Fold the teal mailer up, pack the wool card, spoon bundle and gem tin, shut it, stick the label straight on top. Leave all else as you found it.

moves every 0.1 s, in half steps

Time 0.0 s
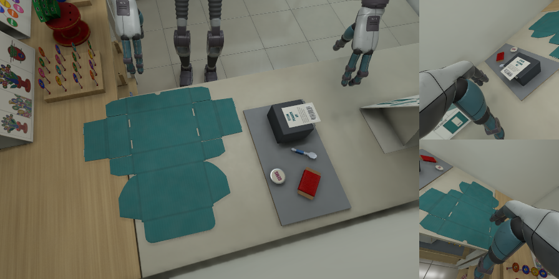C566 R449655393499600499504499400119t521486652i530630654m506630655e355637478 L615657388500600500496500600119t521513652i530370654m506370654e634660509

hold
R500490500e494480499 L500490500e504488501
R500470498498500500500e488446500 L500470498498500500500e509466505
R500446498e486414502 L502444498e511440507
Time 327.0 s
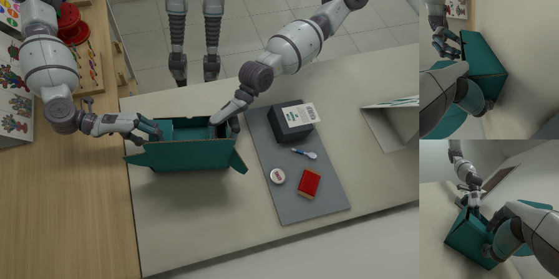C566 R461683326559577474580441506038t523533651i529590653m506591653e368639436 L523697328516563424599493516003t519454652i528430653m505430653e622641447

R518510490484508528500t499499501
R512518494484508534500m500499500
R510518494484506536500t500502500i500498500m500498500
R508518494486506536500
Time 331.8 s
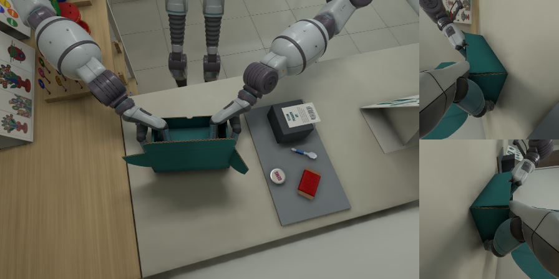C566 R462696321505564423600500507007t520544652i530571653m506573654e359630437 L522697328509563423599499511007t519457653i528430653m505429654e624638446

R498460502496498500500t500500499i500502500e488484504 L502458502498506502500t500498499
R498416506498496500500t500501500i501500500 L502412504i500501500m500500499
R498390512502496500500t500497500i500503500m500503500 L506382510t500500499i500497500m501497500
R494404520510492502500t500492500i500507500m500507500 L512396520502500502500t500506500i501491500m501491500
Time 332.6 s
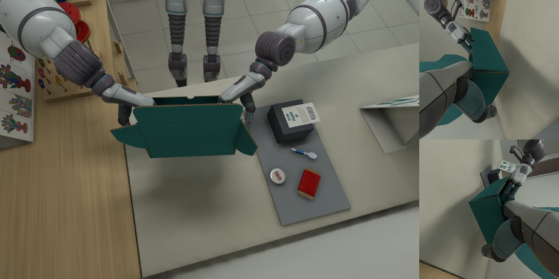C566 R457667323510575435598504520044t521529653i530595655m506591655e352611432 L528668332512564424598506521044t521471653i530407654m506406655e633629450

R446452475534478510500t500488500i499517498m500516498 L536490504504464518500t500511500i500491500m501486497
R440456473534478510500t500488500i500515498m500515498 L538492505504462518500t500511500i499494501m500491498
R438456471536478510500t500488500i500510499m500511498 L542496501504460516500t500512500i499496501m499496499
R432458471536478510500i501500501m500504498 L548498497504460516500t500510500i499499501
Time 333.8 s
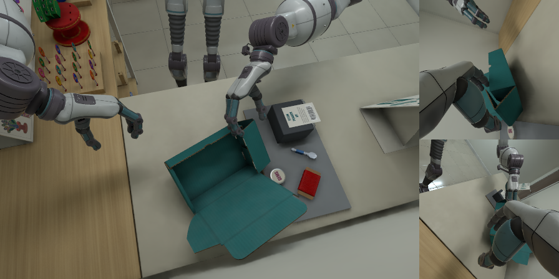C566 R444650315510596473589503545075t521509654i530603655m506606654e366597412 L536663334528571436577523559091t521500653i529387655m505390654e625646459

Ri500503500
hold
R500500502
Rt500499500i500499500
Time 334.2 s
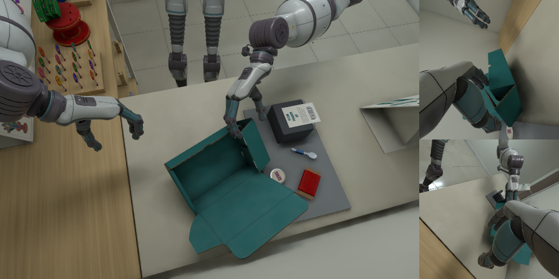C566 R444651315511596473589503546077t521509654i530606655m506607655e367597412 L536663334528572436577523559093t521499653i529386654m506385654e624646459

R512502500502508502500t500502500i500496500m500496500
R530498494506522506500t500506500i500492500m500493500 L500502500
R544496493508532510500t500509500i500490500m500490500
R550494493510536512500t500510500i500489500m500489500
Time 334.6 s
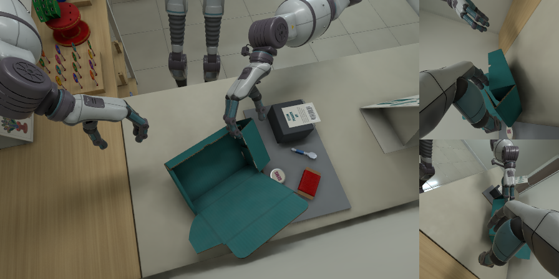C566 R448650315504597476594505534065t521514654i530599655m506600655e368596411 L536663334528572436577523559093t521499653i529386654m506385654e624646459

R548494495510536512500t500510500i500495500m500495500
R548494495508536512500t500508500i500495500m500495500
R546496493508536512500t500500499m500498500e520476478
R548494493508536510500t500505499i500493499m500495499
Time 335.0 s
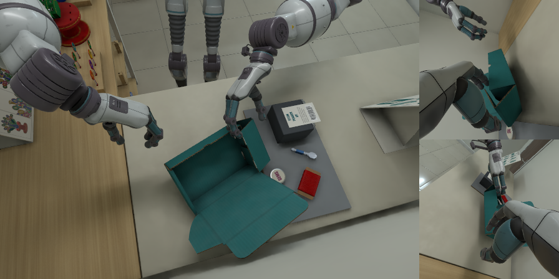C566 R458649314490598483599512509048t521523654i530591655m506593655e373592406 L536663334528572436577523559093t521499653i529386654m506385654e624646459

R546494493508536510500t500501500i500499500m500498500
R546494493508536510500t500504500i500498500m500499500
R546494491508536512500t501509499i500496500m500497500
R546494491510536512500t500501500i500502500m501500500
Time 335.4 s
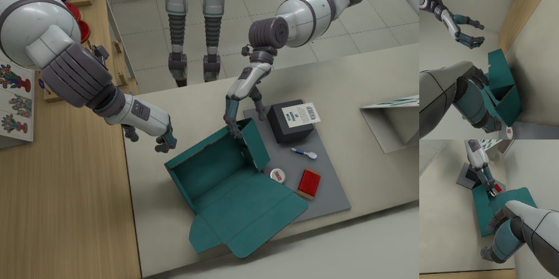C566 R467648313479597493597520484041t522527653i530587654m506590654e379588401 L536663334528572436577523559093t521499653i529386654m506385654e624646459

R546494491510534510500t500498500m500501500
R546494491508534510500e544474473
R544496491508536512500
R544498491508536512500
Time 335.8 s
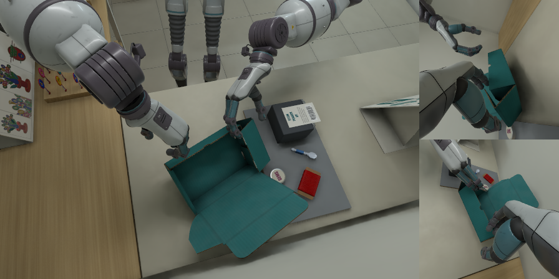C566 R476647312471595506588529462045t522526653i530591654m506591654e389583395 L536663334528572436577523560093t521499653i529386654m506385654e624646459

R546502491508536512500
R544504487508534512500
R542504485508534512500
R540510483508536512500
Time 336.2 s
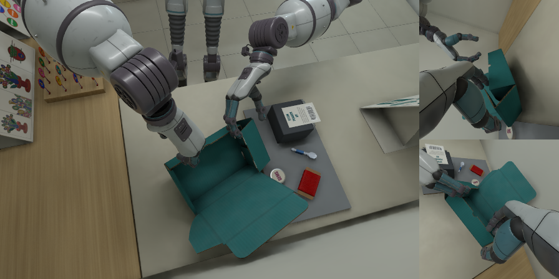C566 R484647310466592520573539444045t521526653i530591654m506591654e402581390 L536663334528572436577523560093t521499653i529386654m506385654e624646459

R540516481508536512500
R538518481508534512500e576492481
R540526477508530510500t500504500i500497500m500496500e582498483
R546534471504522508500t500505500i500496500m500495500e588508485
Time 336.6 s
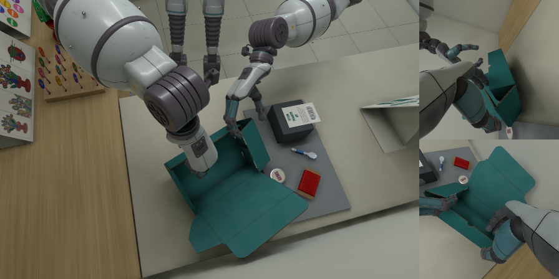C566 R492650306466588534554548431044t522526653i530590654m506590654e418580387 L536663334528572436577523560093t521499653i529386654m506385654e624646459

R536542482502512504500i500496500m500495500e562518493
R512542502t500504500i500496500m500495500
R490538518t500503500i500496500m500495500
R482540524498500500500t500503500i500496500
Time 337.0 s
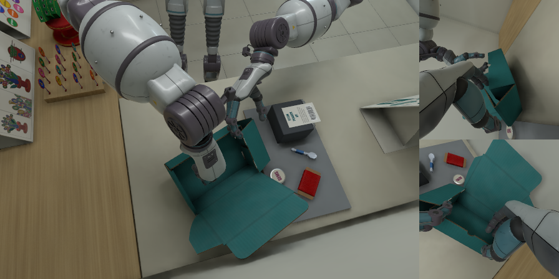C566 R496659306466586537549550429032t522532653i530585654m506584654e425584386 L536663334528572436577523559093t521499653i529386654m506385654e624646459

R482538524t500501500i500499500m500499500
R486538522t500507499i500496499m500498499
R492530516t500501500i500499500m500500501
R498516508t500503500i500497500m500498500
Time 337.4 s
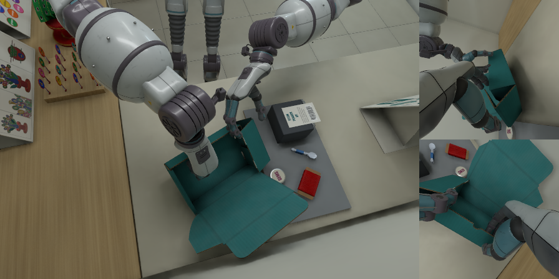C566 R493666310466587537549550428025t522536653i530581654m506581654e419588387 L536664334528572436577523559093t521499653i529386654m506385654e624646459

Rt499498501i500501501m500501501
hold
Ri500501500m500501500
hold
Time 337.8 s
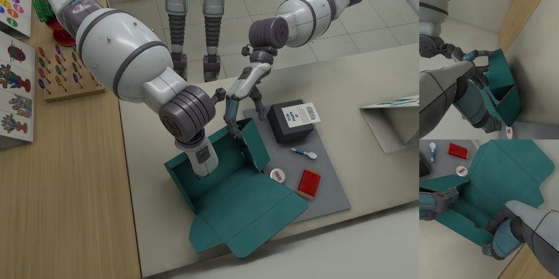C566 R493666310466587537549550428027t521534654i530582654m506582655e419588388 L536664334528572436577523559093t521499653i529386654m506385654e624646459

hold
R500498502
R500496502
hold
hold
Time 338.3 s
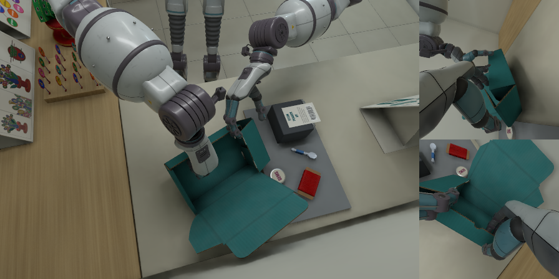C566 R493666311466587537549550428028t521534654i530582654m506582655e418588388 L536664334528572436577523559093t521499653i529386654m506385654e624646459

hold
Rt500503500i500499500m500497500
Rt500506500i500496500m500494500
Rt500506500
Rt500506500i500496500m500494500
Rt500505500i500495500m500494500
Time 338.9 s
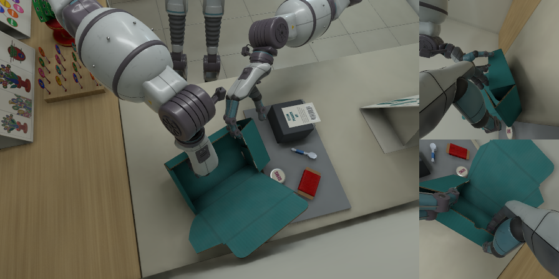C566 R493666311466587537549550428016t521540654i530578654m506576655e418588388 L536664334528572436577523559093t521499653i529386654m506385654e624646459

Rt500505500m500494500
Rt500505500i500495500m500494500
Rt500505500i500495500m500494500
Rt500505499i500495500m500494499
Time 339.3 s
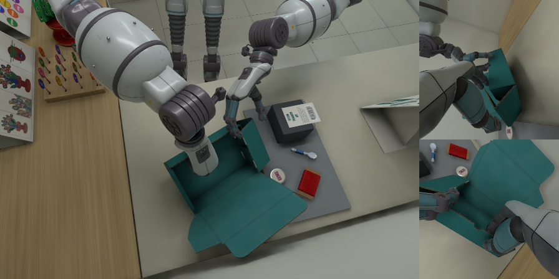C566 R493666310466587537549550428004t521546654i530572655m506569655e418588388 L536664334528572436577523559093t521499653i529386654m506385654e624646459

Rt500506499i500495500m500498499
Rt500501499i500495500
Rt500501499i500498500m500498499
Rt501510497i500495498m500494498
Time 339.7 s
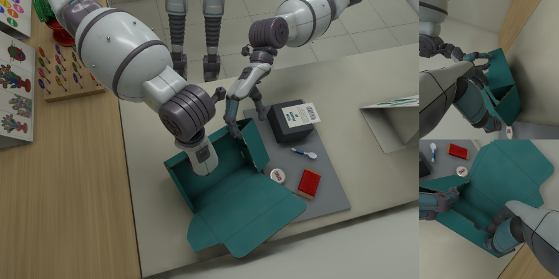C566 R493666311466587537549550428001t521547653i530567655m506567655e418588388 L536664334528572436577523559093t521499653i529386654m506385654e624646459

Rt502520493i499490495m501492496
Rt503525491i499487494m501491496
hold
Li501499500
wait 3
L500496500
L500482500i500500501
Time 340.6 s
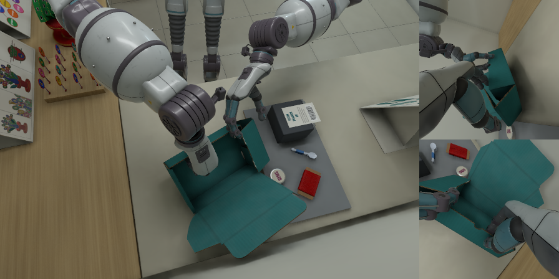C566 R493666311466587537549550428000t521549653i530567654m506567655e418588388 L536663334528572436577523560094t521499653i530385654m506385654e624646459

L500468500
L500458500
L500458500
L500460500i500500499
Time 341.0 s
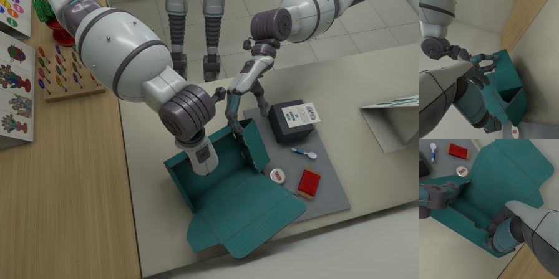C566 R493666310466587537549550428000t521549653i530567654m506567655e418588388 L536656334528572436577523559094t521499653i530385655m506385654e626644457

R498504502498500498500 L500464500
R492510512492500494500 L498478500
R484518524484500490500 L498492500
R478522530478500486500e410510525
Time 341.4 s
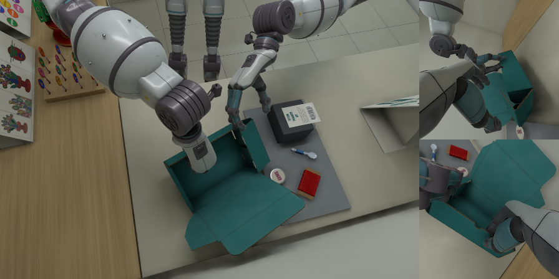C566 R492668312469590532551544426000t522549653i530567654m506567655e411589389 L536651334528572437577523559094t521499653i530385654m506385654e626642455

R478522530478500484500
R480524528478502484500
R484528526480502486500 L502502500500502502500t500497500i500503500m500502500
R486528524480500486500 L506502500502508506500t500493500i500507500m500506500
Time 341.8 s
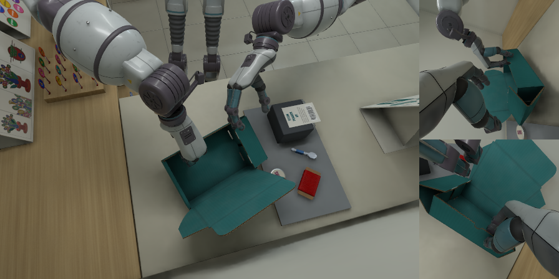C566 R488673317479596517554526420000t522549653i530567654m506567655e394593395 L535651334527572436577523559093t521499653i530385654m506385654e626642455

R486528524480500486500 L508500500506514510500t500490500i500510500m500509500
R484530524478500486500 L510500500508518512500t500489500i500511500m500511500
R484532524478500486500 L508500500508520514500t500490500i500506500m500510500
R486534522478500484500 L508500498508520514500t500496500i500506500m500505500
